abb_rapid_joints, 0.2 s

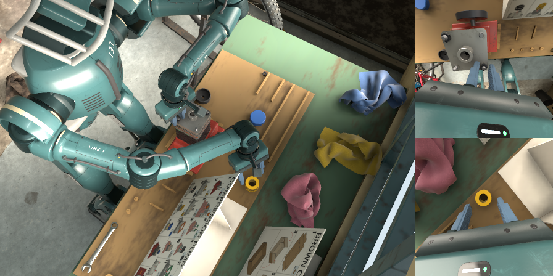R joints 85 -8 -102 49 -102 79 -88, 571 46 88, 22 -14 -97, -52 -86 0, 58. L joints 100 27 -88 123 101 -91 78, 320 50 228, 0 0 -100, -31 -95 0, 21. Torso joints 385. Base. Camera 750 -527 1696, -20 35 -91, 87 48 -1
T_ROB_R: MoveAbsJ [85.0,-8.4,-102.0,49.4,-101.7,78.5,-87.9], vmax, fine, tool0;
T_ROB_R: g_MoveTo 57.8;
T_ROB_L: MoveAbsJ [99.9,26.6,-88.1,122.5,100.8,-90.6,78.2], vmax, fine, tool0;
T_ROB_L: g_MoveTo 20.9;
Set_torso [384.5];
Set_base [0.0,0.0,0.0];

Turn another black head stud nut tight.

T_ROB_R: MoveAbsJ [84.9,-8.4,-102.1,49.4,-101.7,78.5,-87.9], vmax, fine, tool0;
T_ROB_L: MoveAbsJ [102.0,26.5,-90.3,122.3,101.7,-88.6,107.7], vmax, fine, tool0;
Set_base [-0.1,0.0,0.0];
